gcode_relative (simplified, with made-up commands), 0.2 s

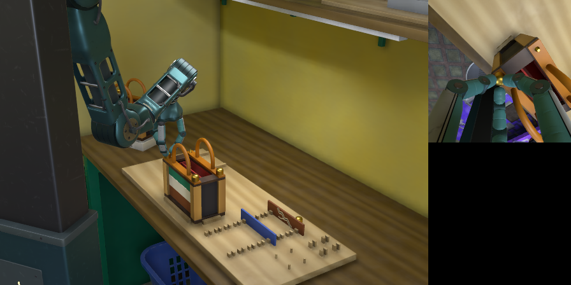R 447 1 175, 0 -1 -100, -31 -95 1, 12, tips 0 -15 153, 12 7 152, -13 7 153. Base. Camera -843 -684 813, 85 36 -39, 38 -92 -1

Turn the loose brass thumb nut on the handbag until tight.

G91 G1 X-0.1 Y-0.2 Z-4.4 A0.4 B-0.1 C1.0 S12.4
